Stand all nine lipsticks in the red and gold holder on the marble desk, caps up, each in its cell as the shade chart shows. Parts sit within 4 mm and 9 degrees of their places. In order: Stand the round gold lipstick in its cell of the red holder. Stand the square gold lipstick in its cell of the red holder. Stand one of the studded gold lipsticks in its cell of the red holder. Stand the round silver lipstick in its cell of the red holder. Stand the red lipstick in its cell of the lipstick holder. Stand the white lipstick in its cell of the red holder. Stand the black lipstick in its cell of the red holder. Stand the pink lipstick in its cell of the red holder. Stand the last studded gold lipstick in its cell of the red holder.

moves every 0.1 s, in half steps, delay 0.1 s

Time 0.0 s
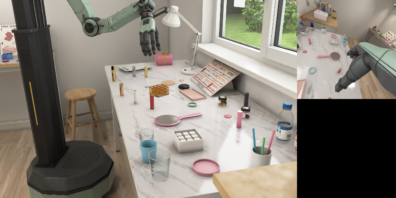C519 R508566618522597489475495403115t519487648i527625649m505626650r484626645e422542680

hold
Rm500498500
Ri497500500m500477498r500488501
Ri495500500m501448482r500451492
Ri493500499m502435455r502430465
Rm502452449r503439438
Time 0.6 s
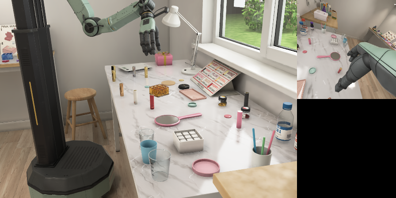C519 R508566618522597489475495403099t519487648i524624649m506587641r483593643e422542680

Rm502479463r504471444
Rm501495485
Rm501498492
Rm500500495
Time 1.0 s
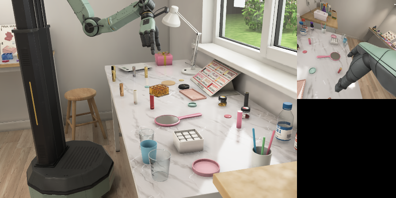C519 R508566618522597489475495403081t520487647i520621650m508553595r487548581e422542680

Rm500500496r500500499 B500500497
B500500489
B500500479
R499500498 B500500469
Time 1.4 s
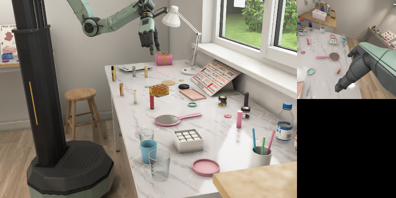C519 R506566615522597488473495404081t520487647i520621650m508552590r487548580e422542679

R498500496 B500500460
B500500452
B500500446
B500500442
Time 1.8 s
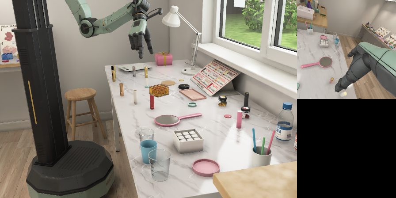C519 R494566595520597486460495408081t520487647i520621650m508552590r487548580e419542672

R497500499 B500500439
B500500439
B500500440
B500500442
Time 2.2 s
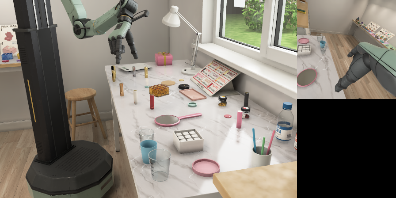C519 R472566571517597482444495417081t520487647i520621650m508552590r487548580e413542660

B500500446
B500500452
B500500460
R503500501 B500500469
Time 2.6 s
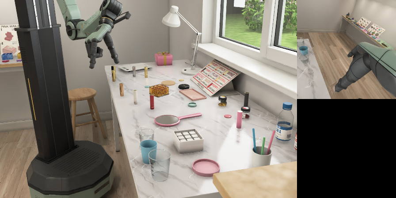C519 R450566554514597480431495427081t520487647i520621650m508552590r487548580e406542651

B500500478
R503498501 B500500488
R503498503 B502500493
B508500487
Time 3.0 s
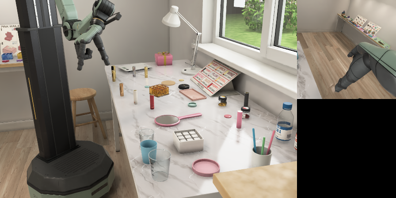C519 R442566549513597479427495431081t520487647i520621650m508552590r487548580e403542648

B516500473
R500504496 B523499459
B527499451
R497502495 B529499449
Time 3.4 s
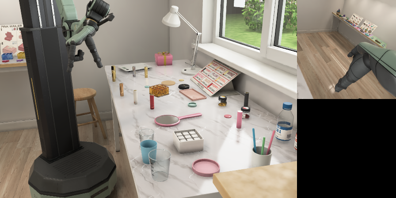C519 R433566537511597478421495439081t520487647i520621650m508552590r487548580e404542640

B528499450
B524499456
B518499467
R501498502 B511500482
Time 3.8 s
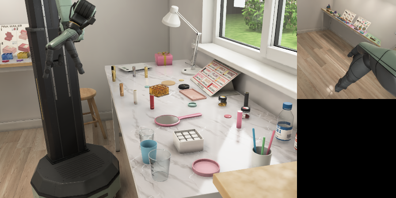C519 R418566519508597477413495451081t520487647i520621650m508552590r487548580e403542626

hold
R503498505
hold
hold
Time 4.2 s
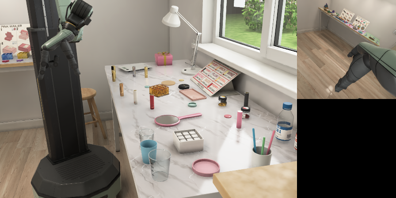C519 R416566517507597476412495453081t520487647i520621650m508552590r487548580e403542622

hold
R505506511501498502500t500501500i500499500
R513508529501498506500t500505501i500496500
R521512550501496511500t500508501i500494500
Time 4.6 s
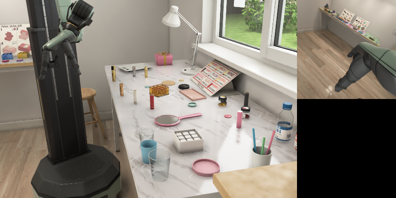C519 R417567519506597477413494452078t520488648i520618651m508552590r487548580e403543623

R526518565501494513500t500510501i500494499
R530522579502494514500t500510500
R533522586502492514500t500510500i500495499
R533522591502490514500t500511500i500493500
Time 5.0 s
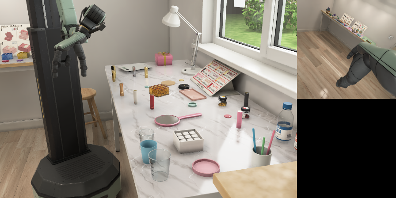C519 R423571535497597477416485448062t520500649i520610650m508552590r487548580e404547634

R530520594502490514500t499511500i499490500
R529520597501488511500t500511500i500489500
R527520596500488509500t500511500i500489500
R523520597500486509500t500510500i500490500
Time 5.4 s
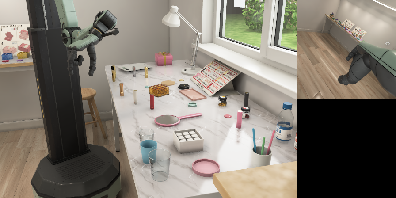C519 R429575556490597476423477441043t519513649i520598650m508552590r487548580e400551648

R522518596499484507500t500510500i500490500
R522520596500484504500t500509500i500494500
R520520596501482502500t500508500i500494500
R518522597502480499500t500503500i500496500
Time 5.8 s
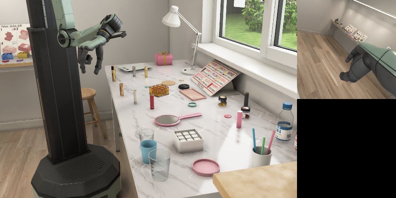C519 R434579577488596473431472433026t519525649i520588650m508552590r487548580e391554661

R518524597502478499500t500499500i499498500
R518526595503478497500t501506499i501492499m500500499r500500499
R517528594506476493500t500501500i500499500m500501500r499500500
R517532594507474490500t500502500m500501500
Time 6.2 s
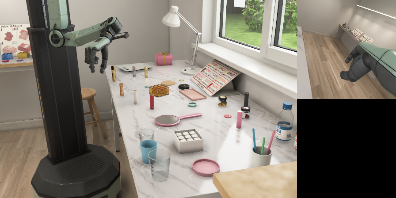C519 R438583596492595471442472424022t519527649i520584650m508552590r487548580e378554668

R519534593508474488500m500500501
R517538589509474487500
R516542587513474485500r501500500
R516544587514476483500
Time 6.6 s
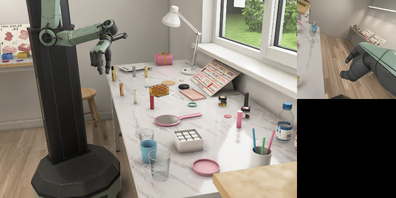C519 R442592619507597475458480411020t520529649i520584650m508552590r486548580e364552668

R515546585514478483500
R516552583514480483500
R515554577513482481500
R513548562511484482500
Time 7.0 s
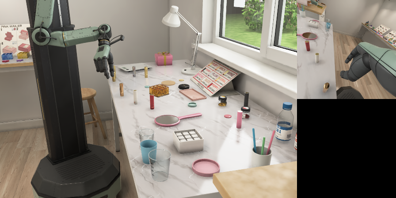C519 R447602638523596485471492405020t520529649i520584650m508552590r487548580e355550661

R510538546510488484500
R506526528508494488500
R505514515504496494500
R503506507
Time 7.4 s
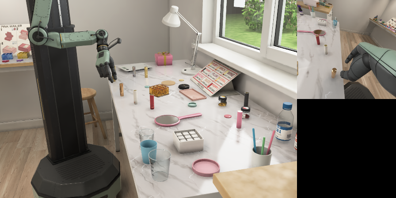C519 R449609647534594491477499403020t520529649i520584650m508552590r487548580e352549656

hold
R500502500502500499500
hold
hold
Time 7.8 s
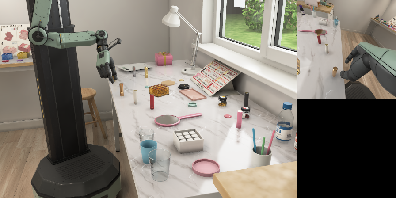C519 R449610647535593492478500402020t520529649i520584650m508552590r487548580e351549655

hold
R514510502
R528522503t500502500i500497500
R533530500t500505500i501494500
R531534497i501494500
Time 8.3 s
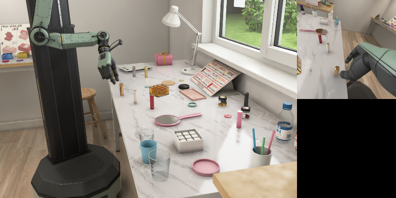C519 R452612648535593493478500402020t520529649i520583650m508552590r487548580e354550657

R527528496499500498500t500504500i501493500
R518518496t500504500i500494500
R508508498t500504500i500494500
R502502499t499504500i500494500
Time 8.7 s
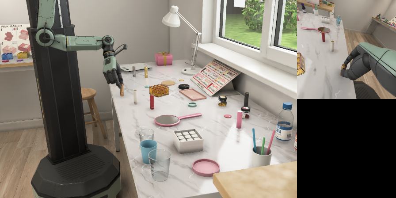C519 R458618647535593492478500402011t520534649i521576651m508552590r487548580e359551660

Rt499500500
Rt500506498i501493497m500500498r500500499
Rt501513496i502488495m500499496r500500496
Rt502519494i503485494
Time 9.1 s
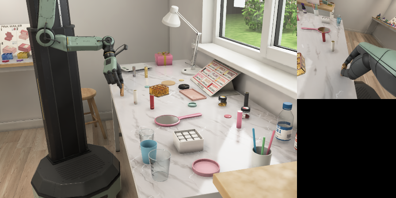C519 R458619647535593492478500402007t519535649i521571651m508552590r487548580e360551660

Rm500500496r500500496
Ri502484495m500500496r500500497
R500498500t502513497i501488496m500500496r500500497
R500486500t502507499i501493498m500500496r500500497
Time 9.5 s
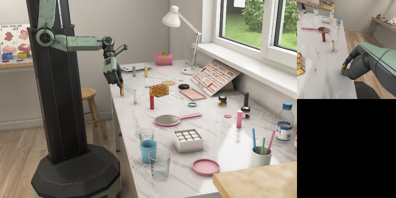C519 R458619647535593492478500402005t519538648i522571650m508552585r487549575e360551660

R500472500m500500496r500501497
R504456500t502508498m500500496r500501497
R515444500m500500496r500501497
R534442497499500498500
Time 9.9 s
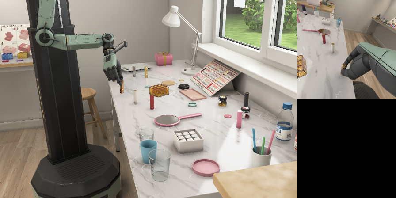C519 R459614647535593492478500402006t519537649i522571650m508552580r487549571e359551660

R556446496499498498500t502510497i501491497m500501498r499501498
R571448496499498498500t502508498i501492498
R577450495499498498500m500502499r500502499
R575458496499496498500m500501499r500501499
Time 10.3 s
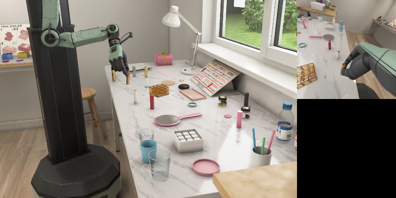C519 R470600646536593493479500402006t520537648i521571650m508553577r486550568e368553663

R570474494
R568496495500496500500
R566514494501496502500t501509498i501491497
R557522496499496503500t501511497i502489496
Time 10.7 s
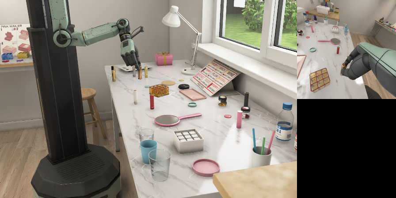C519 R485594645537593493481500402006t520537648i521571650m508554576r486551567e383554666

R543522498498496501500t501513497i502487496
R528516498t501515495i502486495
R514510498502498499500t502517495i502485495
R506504499t502514496i502486495
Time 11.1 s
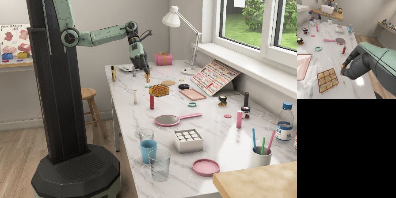C519 R497599644535593494484499401006t520538648i521571650m508554576r486551567e392554667

Rt501508498i501492497
Rt501507499i501493498
Rt502507498
R500500500
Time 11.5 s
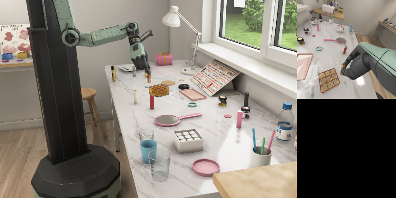C519 R497600644536593495485500401006t520537648i521571650m508554576r486551567e393554667

hold
hold
R515500509
R530500517
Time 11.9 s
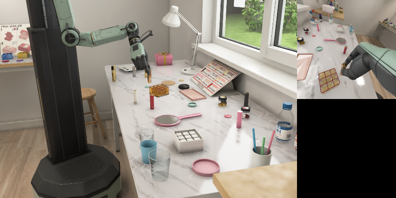C519 R497600644536593495485500401006t520537648i521571650m508554576r486551567e393554667

R542500525498500501500
R550502528
R555504529
R553508529t500508498i501491497
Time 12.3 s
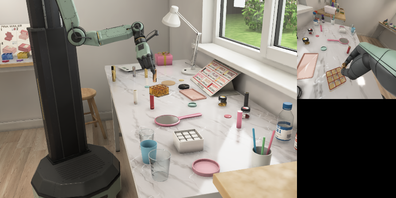C519 R506600649535593494485499401006t521537648i521571650m508554576r486551567e402553669

R541516521t501510497i502489496
R526524514t501512497i502487496
R513526509t501514496i502486495
R503524503t501513497i502489497
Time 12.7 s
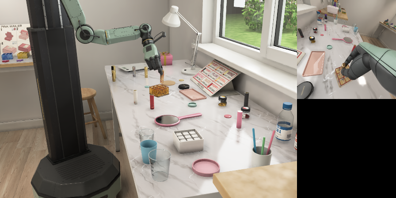C519 R516604654535593494485499401006t520537648i521570650m508554576r486551567e412550672

R499520498t501511497i501490497
R499516498t501507498i501493498
R498508501
hold
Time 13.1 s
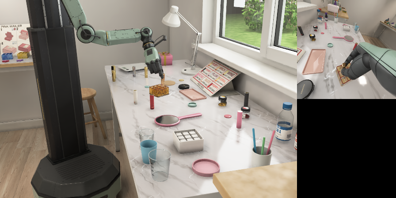C519 R516609654535593494485499401006t520538648i521571650m508554576r486551567e412550672

R500500500
hold
hold
R500510500
R500520500
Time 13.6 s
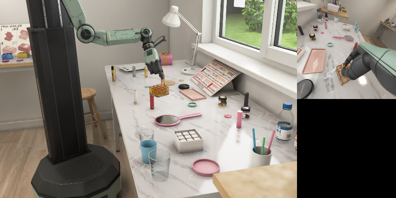C519 R516609654535593494485500401006t520537648i521571650m508554576r486551567e412550672

R500526500
R500528500
R500524500
R500518500t501506499i501494498
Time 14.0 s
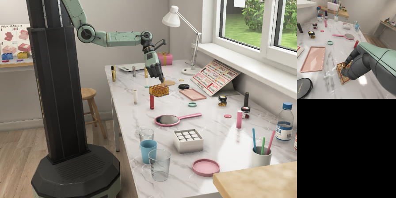C519 R516615654535593494485499401006t520537648i521571650m508554576r486551567e413550672

R500510500t500502500i500498500
R500504500t500499500i500501500
hold
Rt500499500i500501500
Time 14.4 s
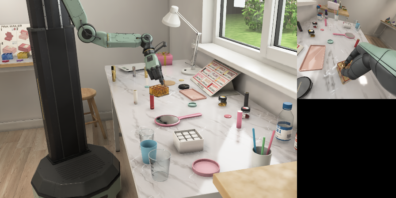C519 R516618654535593494485499401008t520536649i521572651m508554576r486551567e414550672

Rt500499500i500501500
Rt500497500i499503500
hold
Ri499504500m500500502r500499503
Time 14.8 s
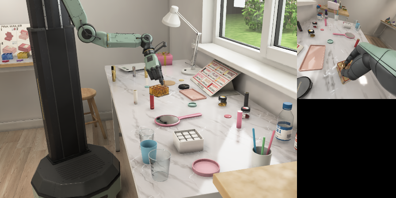C519 R516618654535593494485500401010t519535648i521573650m508554576r486551567e414550672

Rt501500500m500496505r500498507
Rt500501500i500503500m500500507r500497508
R500496500m500500505r500498508
R500482500m500501508r500499505
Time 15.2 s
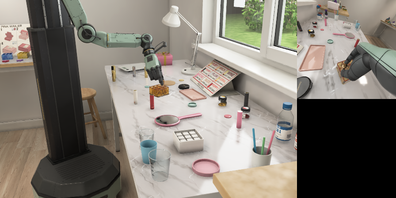C519 R516618654535593494485500401013t520533648i520578650m508551580r486549574e414550672

R497466503500498500500t500498500i500502499r500500504
R493454508500492500500t500495500i499505499m499500506
R487456515499484498500i499505500
R480470523501474497500
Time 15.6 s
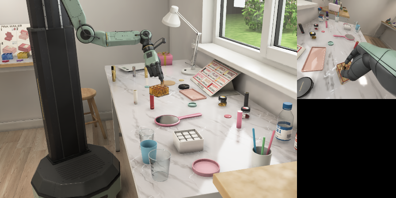C519 R516611655536593495488500401016t519532648i521580650m508552588r486548579e411550672

R476482529501468497500
R473488532501466497500
R471494533500466496500
R471498533500464496500
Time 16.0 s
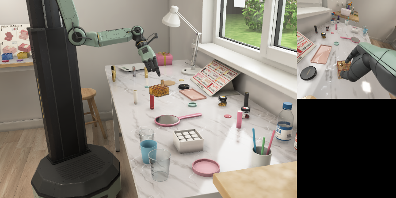C519 R510606661537593504511500401021t519529648i520584650m508553589r486548580e398553670

R471498533501464497500
R471498533501464497500
R472500535501464497500
R472500535503466497500
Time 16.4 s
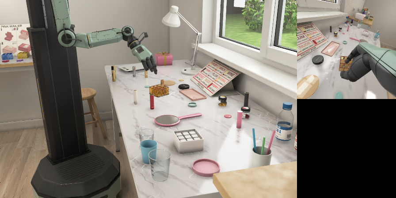C519 R504605669537592514537499407021t519529648i520584650m508553589r486548580e385554667

R472498535504466498500
R470498536502464499500
R470500536501464497500
R472500535504466498500
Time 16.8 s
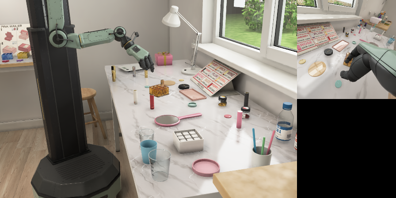C519 R498605678532591525561500421021t519529648i520584650m508553589r486548580e374554664

R472498535502466499500
R471498538502466499500
R471500538502466499500
R473500537502466499500
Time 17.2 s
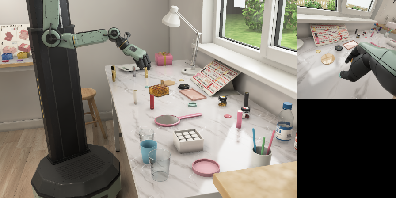C519 R491604687526591533580499440021t519529648i520584650m508553589r486548580e366553662

R473500537503466501500
R473500537501468502500
R473500537501468502500
R471500538501466502500
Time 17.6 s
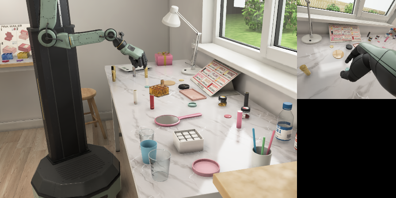C519 R485604694518591538591499459021t519529648i520584650m508553589r486548580e362552661

R471500538500466500500
R471500538500468500500
R473500537501466502500
R473500537501466502500
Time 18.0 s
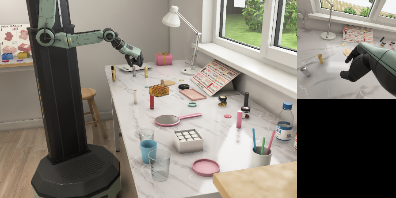C519 R478604703507591540599499484021t519529648i520584650m508553589r486548580e360551661

R473500537500466500500
R470502536500466500500
R470502536501464502500
R472500535499464503500
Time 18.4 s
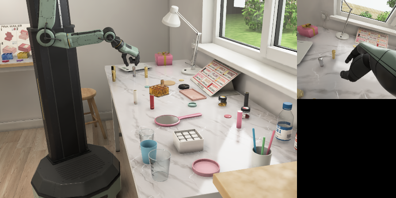C519 R470605712495592540599499513021t519529648i520584650m508553589r486548580e360551661

R474502534498464501500
R472504535500464500500
R472502535500466500500
R471502533498466501500
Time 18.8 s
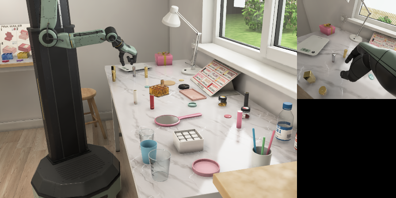C519 R464605720485592536592500540021t519529648i520584650m508553589r486548580e363552661

R470502531498464501500
R473504532500464500500
R473504532500464500500
R472504530498464501500
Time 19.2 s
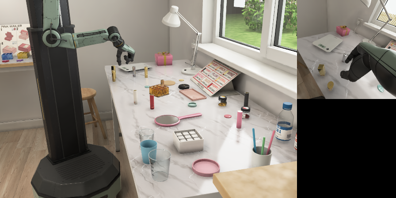C519 R457605726478593530580500561021t519529648i520584650m508553589r486548580e368553661

R472502530498466501500
R474502530500468500500
R478504523500470500500
R482502519500476500500
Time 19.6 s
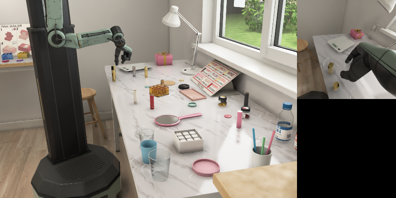C519 R451606733471593522561500580021t519529648i520584650m508553589r486548580e374554662

R486502513500484500500
R489500509500488500500
R493500508500492500500
R497500503500496500500
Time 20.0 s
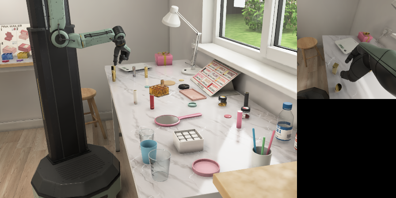C519 R447607736468594516546500589021t519529648i520584650m508553589r486548580e377554663

hold
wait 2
R500500500
hold
hold
